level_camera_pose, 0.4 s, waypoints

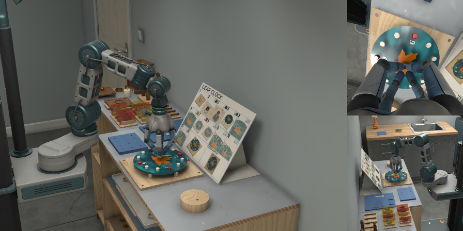R -53 795 1600, 0 100 0, 100 0 -6, 12, tips 0 -16 156, 16 0 156, 0 15 156, -16 0 156. Base. Camera 871, 0 38 93, 100 0 0
R487699650500600500600500494012t500500500i500500500m500500500r500500500 B500500500

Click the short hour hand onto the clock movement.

R487699650500600500595500467009t500499501i500500501m500502501r499500501
